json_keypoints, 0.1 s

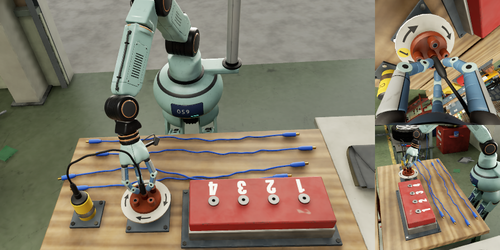R 600 -112 149, 42 13 -90, 84 31 44, 22, tips 0 -17 146, 17 11 147, -16 10 146. Base. Camera 1177 102 960, -72 -7 -69, -3 100 -7
{"arm": {"points": [549.1, -127.6, 256.5, 582.3, -118.5, 139.6, 617.6, -105.5, 158.2], "thumb": [0.0, -17.5, 145.6], "index": [17.1, 10.8, 146.9], "middle": [-16.4, 10.0, 146.5]}, "base": [0.0, 0.0, 0.000]}

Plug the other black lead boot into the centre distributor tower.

{"arm": {"points": [549.0, -127.6, 256.8, 578.9, -119.8, 138.1, 621.0, -104.3, 160.3], "thumb": [0.0, -22.0, 146.2], "index": [20.7, 12.6, 146.3], "middle": [-19.8, 11.6, 146.6]}, "base": [-0.1, 0.1, 0.000]}
